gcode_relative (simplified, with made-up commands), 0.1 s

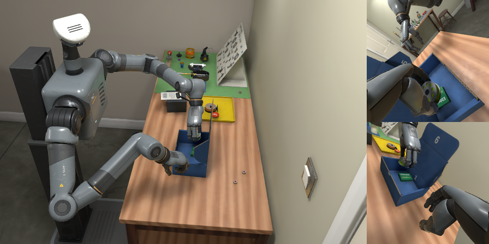R 463 -180 920, 0 8 -100, 89 45 3, 31, tips 17 23 124, 26 71 125, 6 70 125, -13 40 66. L 533 69 914, 15 2 -99, 8 100 3, 52, tips 17 -12 124, 27 -80 125, 6 -80 125, -13 -42 57. Base. Camera 523 -1127 1893, -3 80 -61, 100 5 3

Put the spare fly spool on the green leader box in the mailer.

T1 G91 G1 X0.0 Y0.0 Z0.0 A0.0 B0.0 C0.0 S31.3
T2 G91 G1 X-0.4 Y-2.3 Z-0.3 A0.0 B0.0 C-0.5 S37.3
